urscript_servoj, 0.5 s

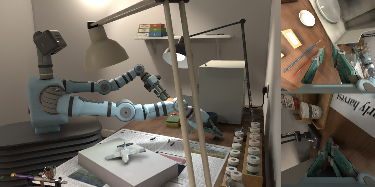R joints 73 13 25 -3 -47 -81, 728 -389 23, 75 -25 -62, -58 20 -79, 0. L joints 78 -5 39 31 -82 -154, 663 43 104, 47 -56 -69, 9 -75 66, 25. Torso joints 93. Camera 23 -1297 462, 34 92 -22, 94 -35 -3
servoj([1.2818, 0.2303, 0.4361, -0.0576, -0.8260, -1.4131]) # right
rq_move(255) # right
servoj([1.3647, -0.0827, 0.6840, 0.5337, -1.4392, -2.6959]) # left
rq_move(202) # left
set_torso([0.093])

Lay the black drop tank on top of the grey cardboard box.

servoj([1.2882, 0.2298, 0.4642, -0.0465, -0.9395, -1.4164]) # right
servoj([1.3639, -0.0824, 0.6845, 0.5344, -1.4394, -2.6963]) # left
